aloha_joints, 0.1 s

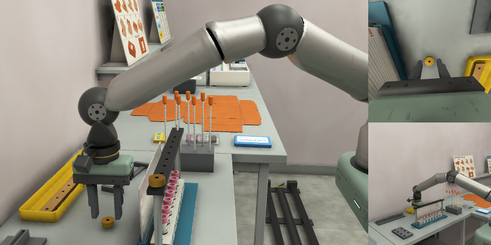R joints -27 58 -16 61 15 62 101, 676 225 35, 0 0 -100, 100 0 0, 38. Torso joints 533. Camera 451 895 442, 9 -95 -30, -100 -9 0
[-0.479, 1.015, -0.280, 1.070, 0.269, 1.090, 1.768, 0.34, 0.533]

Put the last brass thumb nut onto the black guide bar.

[-0.478, 1.030, -0.278, 1.077, 0.271, 1.069, 1.766, 0.34, 0.533]
